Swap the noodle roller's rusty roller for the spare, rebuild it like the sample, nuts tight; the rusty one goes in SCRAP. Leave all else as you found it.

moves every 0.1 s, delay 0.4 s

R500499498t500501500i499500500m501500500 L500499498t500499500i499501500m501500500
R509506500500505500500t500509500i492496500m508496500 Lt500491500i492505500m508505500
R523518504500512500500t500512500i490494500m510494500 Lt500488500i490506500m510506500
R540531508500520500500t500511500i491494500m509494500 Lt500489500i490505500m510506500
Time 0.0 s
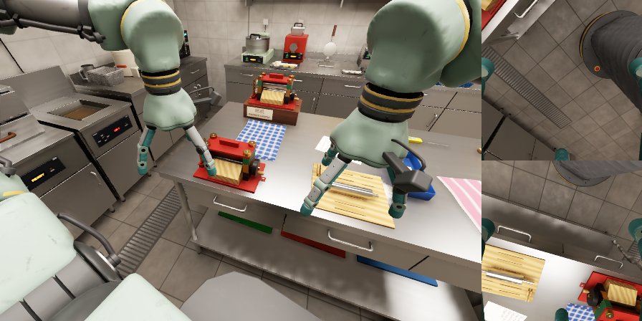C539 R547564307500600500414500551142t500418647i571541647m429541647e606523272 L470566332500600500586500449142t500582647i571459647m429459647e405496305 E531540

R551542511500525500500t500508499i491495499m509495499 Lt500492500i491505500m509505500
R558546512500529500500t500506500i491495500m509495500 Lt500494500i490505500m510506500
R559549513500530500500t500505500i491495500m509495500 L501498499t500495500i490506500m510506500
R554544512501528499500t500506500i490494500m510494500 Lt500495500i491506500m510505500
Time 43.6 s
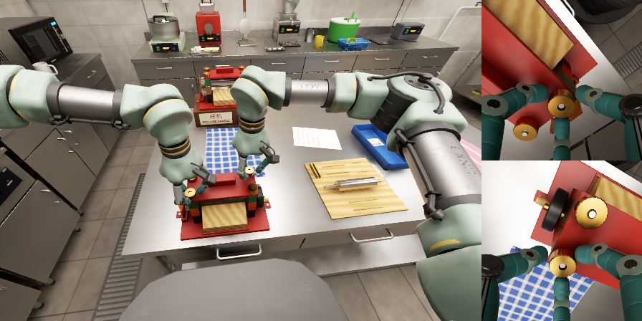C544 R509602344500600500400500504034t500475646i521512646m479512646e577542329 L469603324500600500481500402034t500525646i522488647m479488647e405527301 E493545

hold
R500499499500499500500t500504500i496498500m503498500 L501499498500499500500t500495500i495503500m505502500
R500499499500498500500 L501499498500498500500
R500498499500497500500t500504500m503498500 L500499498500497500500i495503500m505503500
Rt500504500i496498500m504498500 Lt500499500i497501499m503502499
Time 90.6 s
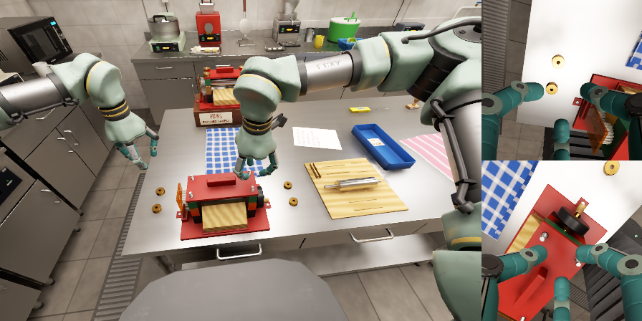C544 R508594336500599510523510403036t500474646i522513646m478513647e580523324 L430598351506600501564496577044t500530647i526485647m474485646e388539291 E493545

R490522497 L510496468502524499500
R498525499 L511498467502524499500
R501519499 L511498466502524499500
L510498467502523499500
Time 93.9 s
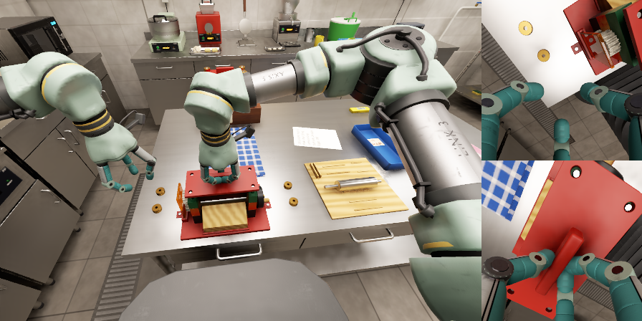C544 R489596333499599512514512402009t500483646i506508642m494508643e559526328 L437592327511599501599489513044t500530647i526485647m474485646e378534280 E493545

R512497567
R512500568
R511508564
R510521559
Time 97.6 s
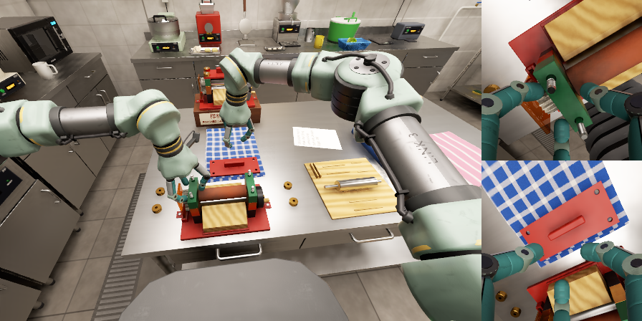C544 R496601380493599510562513423045t500470646i527515647m473515647e556534330 L467609331510599501599490513044t500530647i526485647m474485646e398544300 E493545

R515498460500476500500
R515499459500476500500
R515499458499476500500
R515499458499476500500
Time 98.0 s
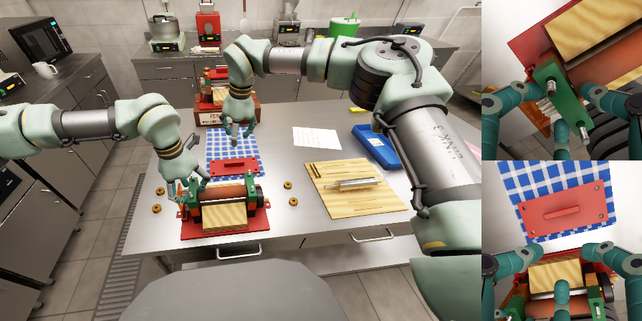C544 R499594372491599507581511443045t500470646i527515647m473515647e562528328 L467610331510599501599490513044t500530647i526485647m474485646e397544300 E493545

R515499458499476500500
R514499459499476499500
R514502460499476499500
R513507462499478499500
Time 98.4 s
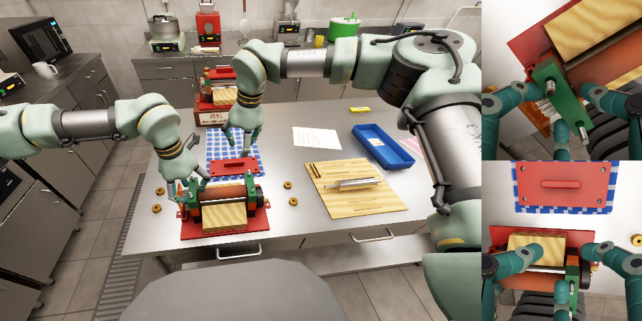C544 R503594359489599505594512468045t500470646i527515647m473515647e573526326 L467610331510599501599490513044t500530647i526485647m474485646e397544300 E493545

R511521469499482500500
R508535478499487500500
R504541487
R502538494
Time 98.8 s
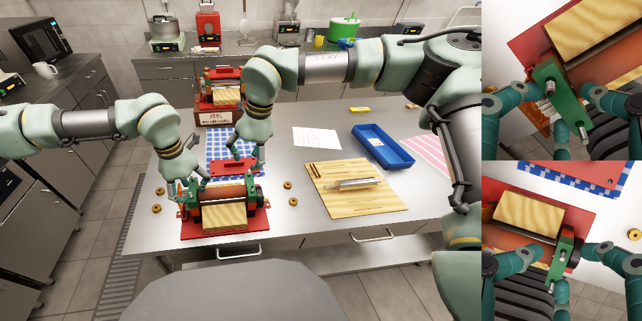C544 R508594346489599501599511495045t500470646i527515647m473515647e581525324 L467610331510599501599490513044t500530647i526485647m474485646e397544300 E493545

R500524498
hold
R500502498
hold
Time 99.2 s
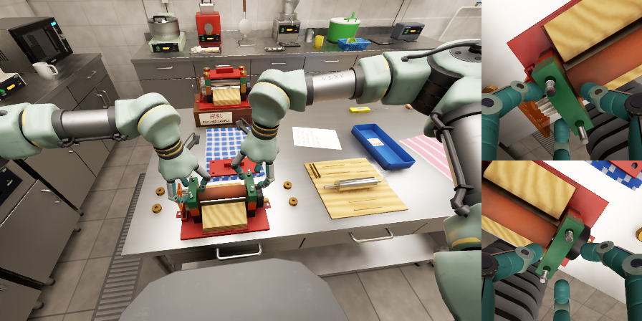C544 R511604338489599499599511513045t500470646i527515647m473515647e585530325 L467610331510599501599490513044t500530647i526485647m474485646e397544301 E493545

hold
hold
hold
hold
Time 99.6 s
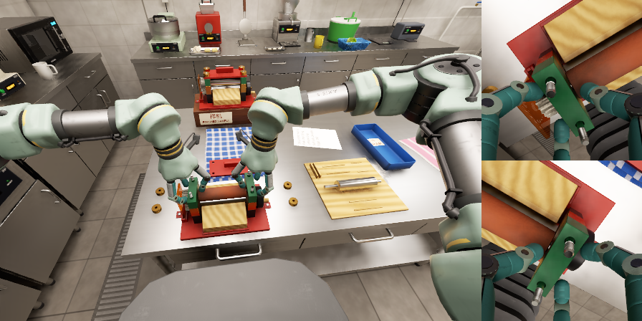C544 R511610337489599498599511513045t500470646i527515647m473515647e585534325 L467610331510599501599490513044t500530647i526485647m474485646e397544300 E493545

R500499499 L499499499
hold
R499499499
hold
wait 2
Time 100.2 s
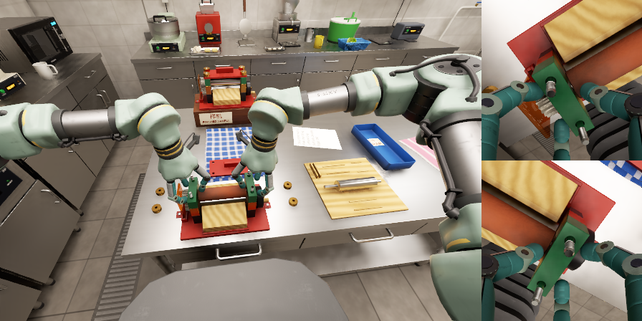C544 R511610337489599498599511513045t500470646i527515647m473515647e585534326 L466610331510599501599490513044t500530647i526485647m474485646e397544300 E493545

Rt500504500i497498500m504498500 Lt500496500i496502500m503502500
Rt500511500i490494500m510494500 Lt500488500i490506500m510506500
Rt500511500i490494500m510494500 Lt500488500i490506500
R501499499t500503500i497499500m502499500 Lt500498499i498501499m502501499
Rt500507496i493495495m508494495 Lt500493496i491506495m508505495
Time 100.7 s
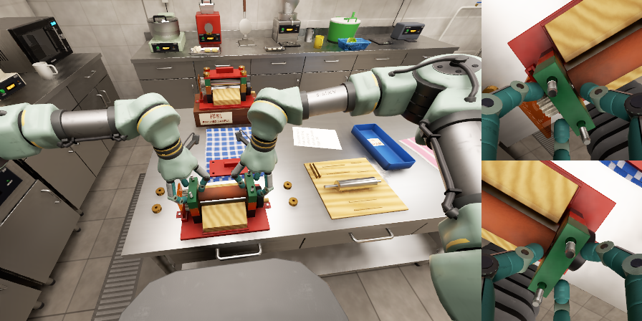C544 R511610337489599498599511513045t500470646i527515647m474515647e585534326 L466610331510599501599490513044t500530647i526485647m474485646e397544300 E493545

Rt500515492i485489490m516489489 Lt500485491i483511488m517511489
R501496499t500520490i480486487m521485486 L500496499t500480490i478514486m521513487
R500480499t500520490i485488491m515487490 L500481499i484512489m516512490
R500462499t500523489i491487494m508487494 L500463499t500479491i488513492m512512492
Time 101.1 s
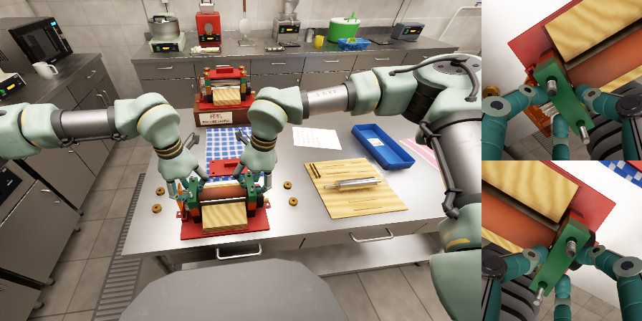C544 R511610337489599498599511513031t500475647i519512646m481512647e585534326 L466610331510599501599490513030t500525647i518488646m481488646e397544300 E493545

R500448499t500522490i496487496m503486496 L500448499
R502445500t500523489i497486496m503485496 L499446501
R508456507i498485495 L495455508
R516470517t500522489m502484495 L490469519
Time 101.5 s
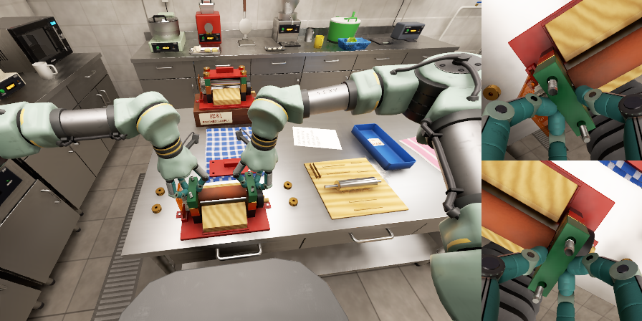C544 R511606337490599498599511513017t500476646i507510641m493510641e585531324 L466606331510599501599490513017t500524646i506489641m493490641e397542299 E493545

R527484530i499484495m501484495 L482483534
R537493541 L475492546
R543496547t500523489i500484496m499484496 L471496554
R546497549 L468498557
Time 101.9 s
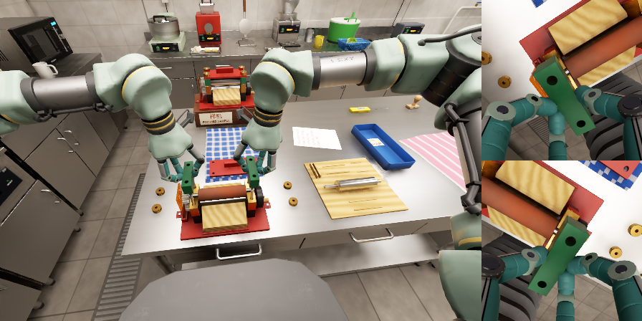C544 R513592339489599498599511513017t500476646i508510642m493510642e586524323 L465592333510599502599490513016t500524646i506490641m493490641e397534299 E493545

R547497549t500524488i501484496m498484496 L468501557
R547497549i502484496m497483497 L468508555
R547500549 L473522547
R545506548i503483496m496483497 L478538538
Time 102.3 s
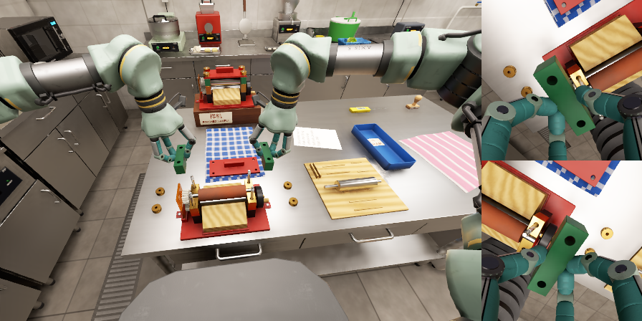C544 R524590352489599498599511513017t500475646i508509642m493509642e591523320 L457590348510599501599490513016t500524646i506490641m493490641e399532298 E493545

R539520542 L486552524
R531536534 L492561512
R520551521 L497565503
R511560510 L499565498
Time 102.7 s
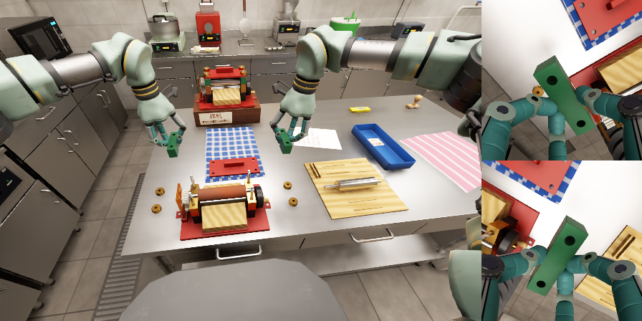C544 R539590369489599498599511513016t500475646i508509642m493509642e595525319 L447594366510599501599490513016t500524646i506490641m493490641e405533303 E493545

R504564502 L500558497
R501565499 L500549497
R500559498 L500536498
R499551498t500526487 L500524498
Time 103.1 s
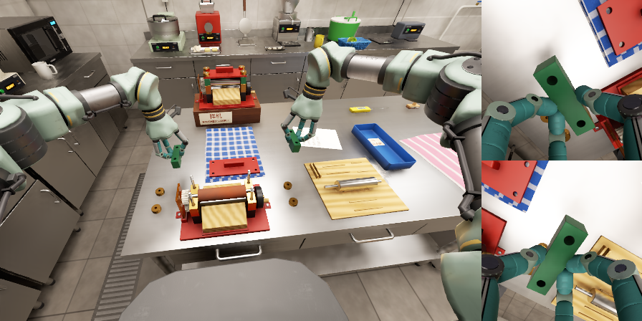C544 R550606381489599498599511513017t500474647i508508642m492508642e593536322 L444618371510599501599490513016t500524646i506490641m493490641e407549306 E493545

R499537498 L500512498
R499525498
R500512498
hold
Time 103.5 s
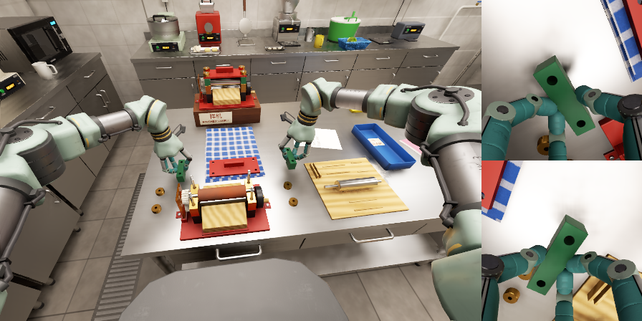C544 R550625381490599498599511513017t500474647i508508642m492508642e593546324 L444632371510599501599490513016t500524646i506490641m493490641e408557307 E493545

Ri503484497m496484497 Lt500479490i491513492m510513491
hold
hold
R500501498t500514495i500494499m499494499 L500500498t500489495i495506496m505507496
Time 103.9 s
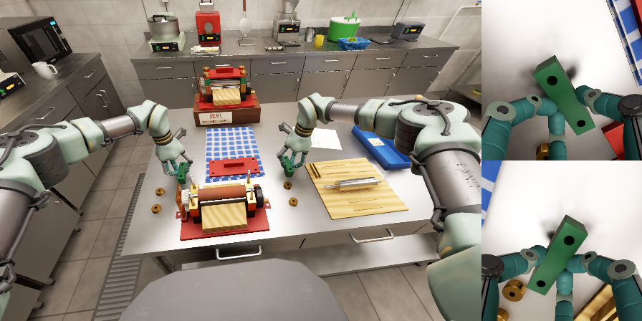C544 R550634382489599498599511513017t500474647i508508642m492508642e591553324 L444634371510599501599490513016t500524647i506490641m493490641e409559307 E493545

Rt500500501i500500499m501500500 L500501498t500499500i499500500m501500500
Rt500498500i501501500m499501500 Lt500501500i501499500m499499500
R500498498t500498499i503501500m497501500 L499497498t500502500i503498501m497498501
R500483498500502500500t500497499i504502501m495502501 L499482498t500503499i504498500m496498500
R500464498500505500500t500493499i513506502m486506502 L499463497501500499500t500507499i512495502m488495502
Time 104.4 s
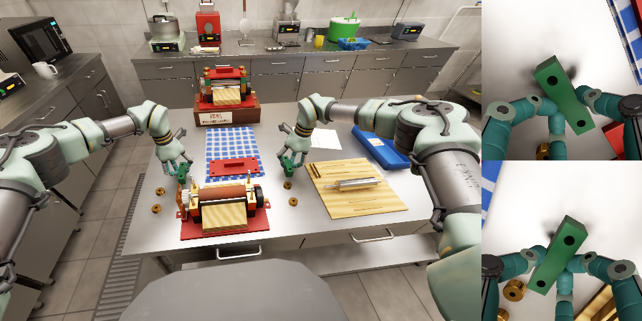C544 R550634382489599498599511513017t500474647i508508642m492509642e591553325 L444634371510599501599490513017t500525647i506490641m493490641e409559307 E493545

R500446498500512500500t500485499i521510503m477510503e502468498 L499449492501500495500t500511499i518494503m483494503
R500439498499518500500t500489500i521509503m479509503 L498448484502500489500t500507500i517495504m484495504
R499437497498522500500t500495500i515506502m485506502 L495457476502500483500t500502501i512498503m488498503
R497438497498524499500 L493467470502500479500i507499502
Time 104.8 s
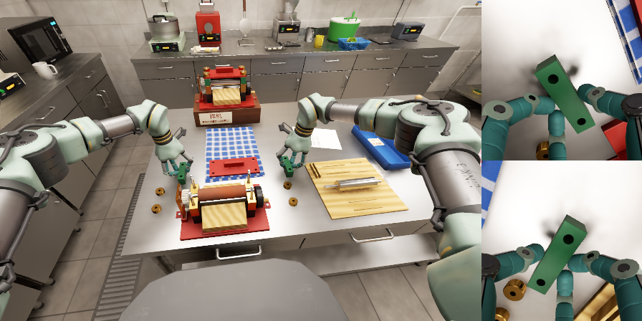C544 R550632381489599498599511512024t500470647i511510643m489510643e591553324 L444632371510599501599490513024t500528647i509488642m490488642e409559307 E493545

R493443494498524499500i504501501m496501501 L492474468502500477500t500499500i504500501m496500501
R488450490498524499500 L493477467502500476500
R481461484498524499500 L494477467503500475500
R474470478498524499500 L494477467503500475500
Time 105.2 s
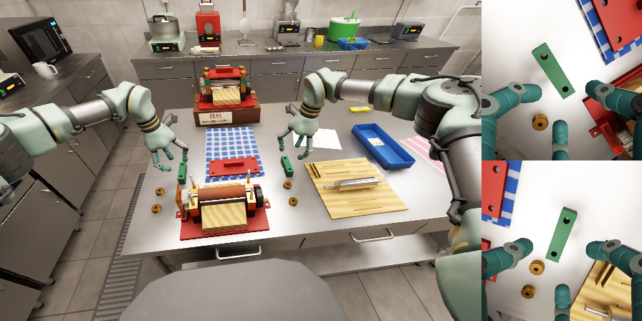C544 R550613382489599499599511492062t500458646i532519646m467520646e593541323 L443616366522597504597477513051t500536647i527483646m473483646e400551302 E493545

R466481471498524499500 L494477467503500475500
R459489466498525499500 L494477467503500475500
R454496463498525499500 L495477467503500475500
R452498461498525498500 L495478467503500475500
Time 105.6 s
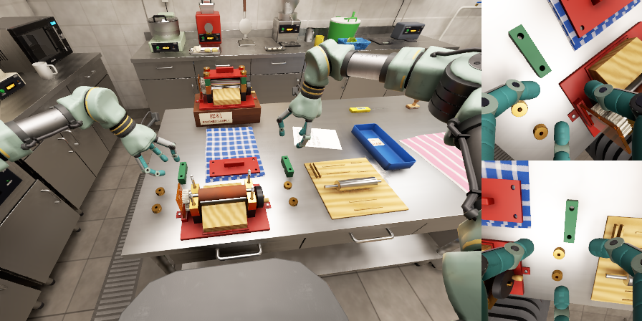C544 R546597378490600500593509465065t500459646i535520647m465520647e594531321 L442608356548588507587452512053t500535646i529483646m470483647e385554290 E493545

R452499461498524498500 L495478467502500475500
R452499461498524498500 L495478467502500475500
R452499461498525499500 L496478468503500475500
R452499460499525499500 L498479469503500476500
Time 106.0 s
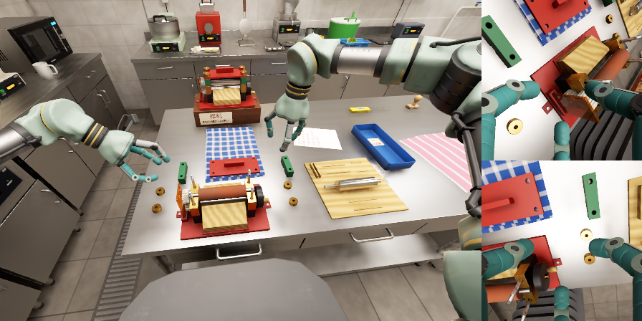C544 R533594368492600501580507440065t500459646i535520647m465520647e592527321 L441601345570570510570429509053t500535646i529483646m470483647e373561276 E493545

R453499460499525498500 L503480474503500476500
R453499460499524498500 L509481479503501476500
R453500461498524498500 L519483487503501475500
R454502462498524498500 L525485494503500475500
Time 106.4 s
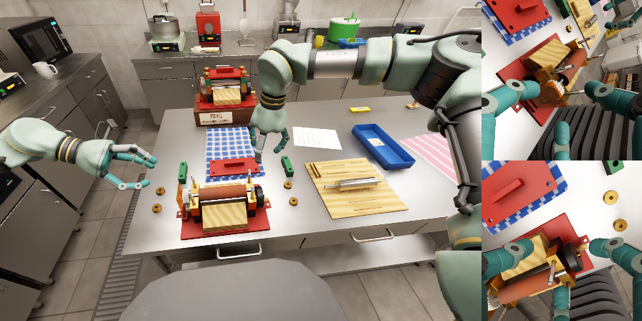C544 R517594355494600501560504420065t500459646i535520647m465520647e584525324 L440593335587547513547412506053t500535646i530483646m470483647e367566262 E493545

R458513466499522498500 L529487499502500478500
R463525470499519498500 L527489501502500481500
R475541478500514499500 L519492501502500488500
R486550487
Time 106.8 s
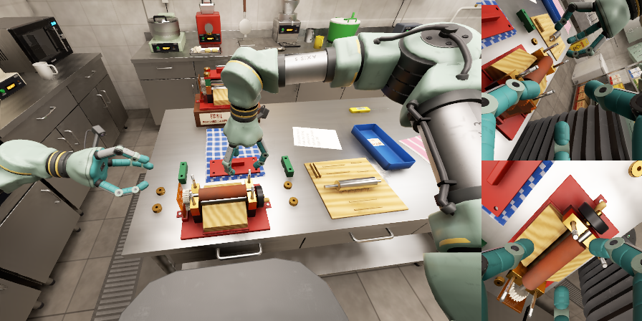C544 R501594342497600501536502407065t500459646i535520647m465520647e573524327 L444586329597521513521402503053t500535646i530483646m470483647e365571254 E493545

R496549494500504500500 L504497499
R500541497
R501525498
hold
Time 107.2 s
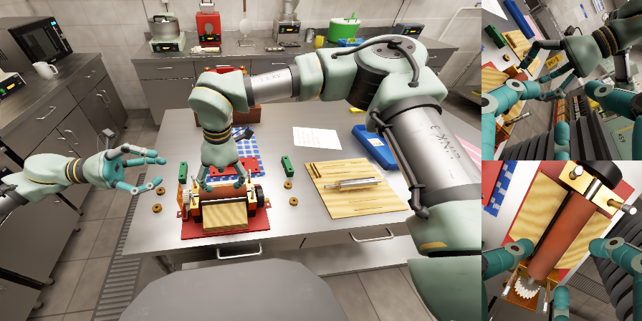C544 R489603333500600500516500401065t500459646i535520647m465520647e559529329 L452583329599501514501400500053t500535646i530483646m470483647e368580255 E493545

hold
hold
hold
hold
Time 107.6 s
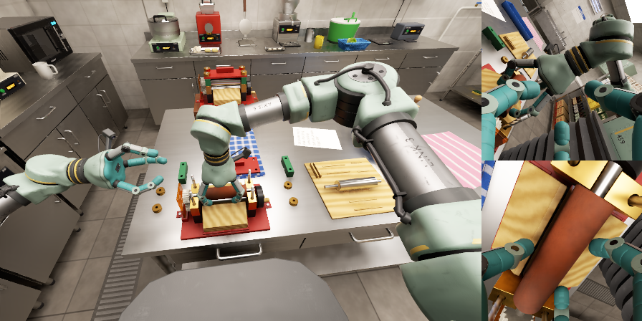C544 R488616332500600500514500401065t500459646i535520647m465520647e557539331 L452583329599500514500400500053t500535646i530483646m470483647e368580255 E493545

L502499499
R502498499 L503498499
hold
hold
R502499499
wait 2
Rt500508500i493496500m508496500 L502499499
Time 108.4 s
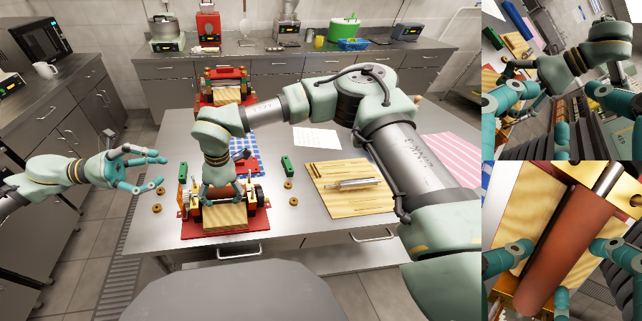C544 R488616332500600500514500401065t500459646i535520647m465520647e557539331 L452583329599500514500400500053t500535646i530483646m470483647e368580255 E493545

Rt500511500i489494500m511494500
Rt500512500m511494500
Rt500499500i490494500m510494500
Rt500511496i489493495m512492495
Rt500523491i477485487m523485487
Rt500533485i471481479m529481479
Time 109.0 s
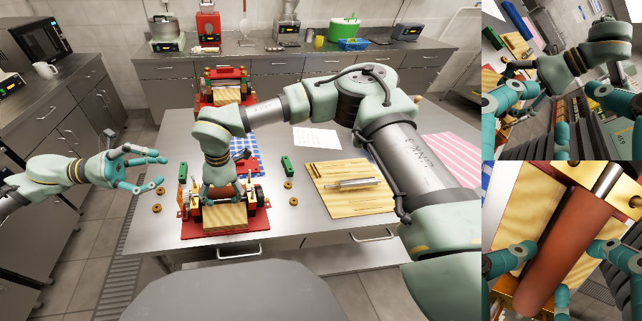C544 R489617332500600500514500401054t500465647i530517647m470517647e557539331 L452583329599500514500400500053t500535646i530483646m470483647e368580255 E493545

Ri478481484m522481483
R501492499t500534485i481482485m520482484
R501483499i486483489m515483488
R501473499
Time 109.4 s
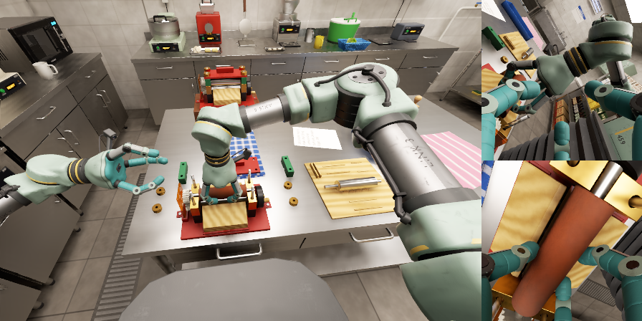C544 R489617332500600500514500401037t500466646i518514644m482514645e557539331 L452583329599500514500400500053t500535646i530483646m470483647e368580255 E493545

R500465499
R501454499 L501498497500500500500
R501448498
R501441499
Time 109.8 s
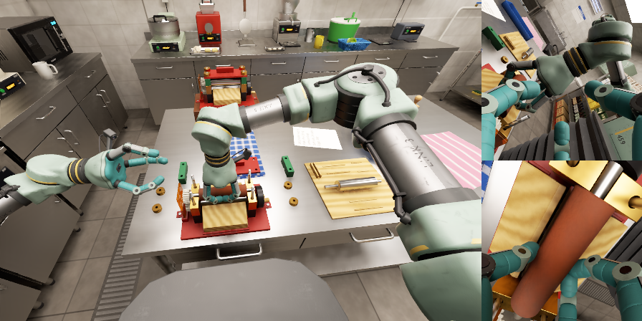C544 R489616331500600499514499401025t500467647i507513639m494513639e557539331 L452583329599500514500400500053t500535646i530483646m470483647e368580255 E493545

R501439498
R501441499
R501446499
R501459498
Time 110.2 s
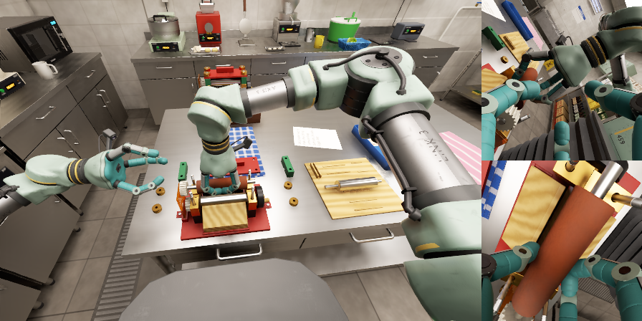C544 R489605331500600500514500401025t500467647i507513640m495513640e558531329 L452583329599500514500400500053t500535646i530483646m470483647e368580255 E493545

R501474498
hold
hold
hold
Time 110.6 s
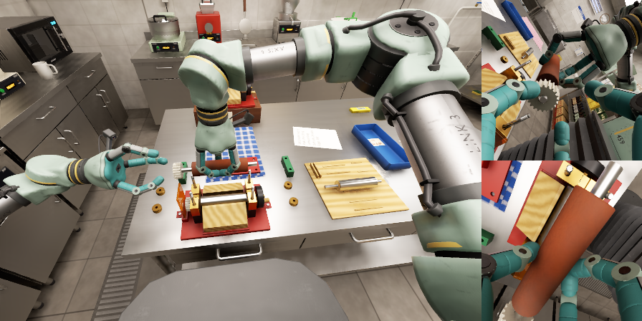C544 R489587332500600500514500401025t500467647i507513640m495513640e559520326 L452583329599500514500400500053t500535646i530483646m470483647e368580255 E493545

L512497500
L522496501500500499500
L527496501
L524497501
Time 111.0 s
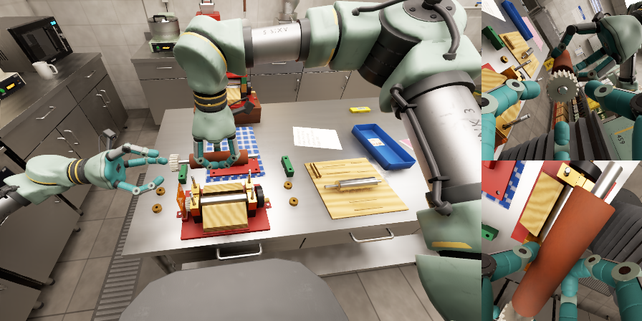C544 R489581332500600500514500401025t500467647i507513640m495513640e559516324 L452583329599500514500400500053t500535646i530483646m470483647e368580255 E493545

L516497500
hold
hold
hold
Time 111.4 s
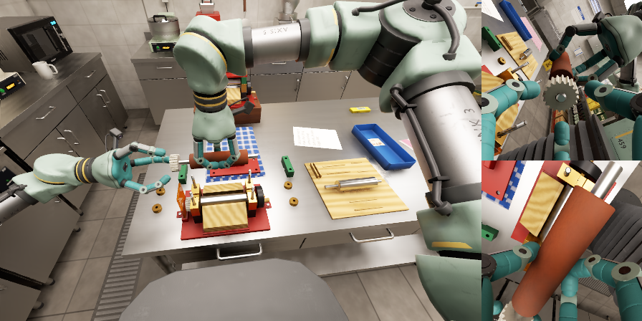C544 R489581331500600500514500401025t500467647i507513640m495513640e559516324 L457582330599499514499400500053t500535646i530483646m470483647e370582257 E493545

hold
hold
Lt500492500i493504500m508504500
Lt500488500i490506500m510506500
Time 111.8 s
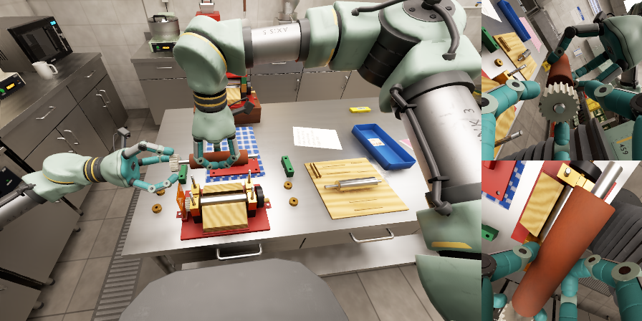C544 R489581331500600500514500401025t500467647i507513640m495513640e559516324 L461582330599499514499400500053t500535646i530483646m470483647e370582259 E493545

Lt500492500i494504500m506504500
Lt500496499i494503498m506504498
Lt500494497i490506495m510506495
Lt500490496i486508493m515508493
L497499498
L489499497
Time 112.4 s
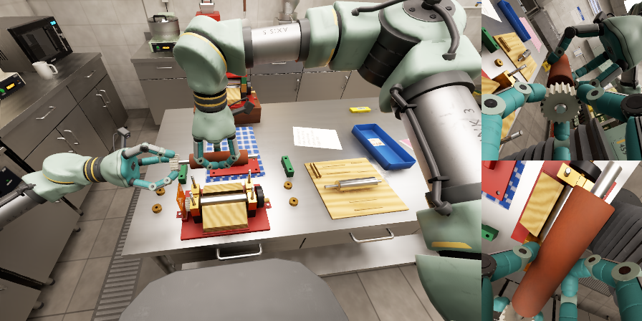C544 R489581331500600500514500401025t500467647i507513640m495513640e559516324 L461582330599499514499400500037t500526647i523487647m477487647e370582259 E493545

L482499496
L477498495
R508495505501498500500 L477498495
R522496516500495500500 L477498495
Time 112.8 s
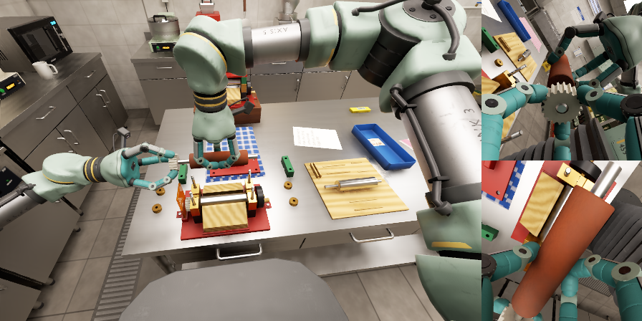C544 R489581331500600500514500401025t500467647i507513640m495513640e559516324 L461582330599499514499400500033t500525646i522488645m479488646e370582259 E493545

R537498529500492500500 L482498496
R549499538500490500500 L490498497
R554499542501489501500
R555498543501488500500
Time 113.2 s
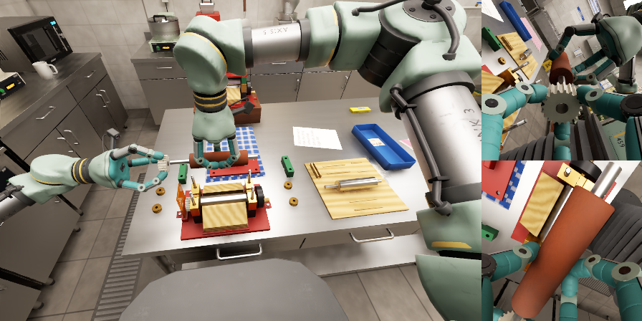C544 R489581332500600500514500401025t500467647i507513640m495513640e559516324 L454582329599499514499400500033t500525646i522488645m479488646e369581255 E493545

R555498541501488500500
R556498539501487500500
R558498536501487500500
R560498534501487500500
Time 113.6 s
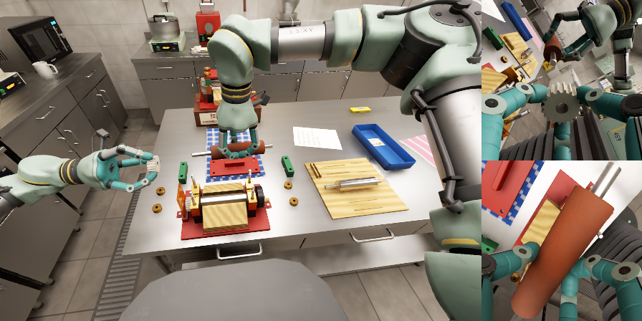C544 R502583343500600499524499403025t500467647i507513640m495513640e570518324 L449582328599499514499400500033t500525646i522488645m479488646e367580253 E493545

R562498531501487500500
R564499528501487500500
R566499524501487500500
R566498520501487500500
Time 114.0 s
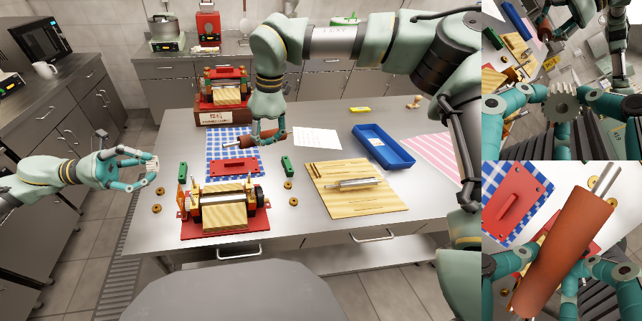C544 R522584359500600499540499408025t500467647i507513640m495513640e584520321 L448582328599499514499400500033t500525646i522488645m479488646e367580253 E493545

R567498517501488500500
R567498513501488500500
R568498510501488500500
R569498506500487500500 Li487506495m512507495
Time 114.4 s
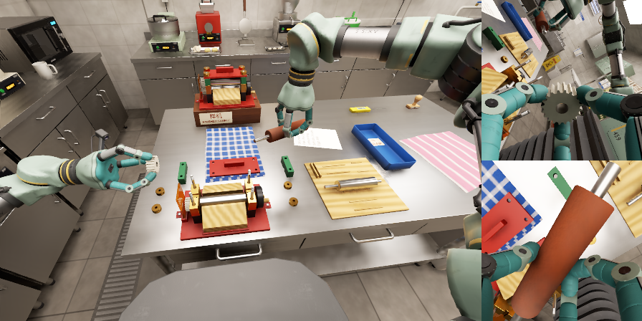C544 R540585368500600499551499414025t500467647i507513640m495513640e592521319 L448582328599499514499400500033t500525646i522488645m479488646e367580253 E493545

R569498503500487500500
R569498499500487500500
R568498496501487500500
R568498492501487500500
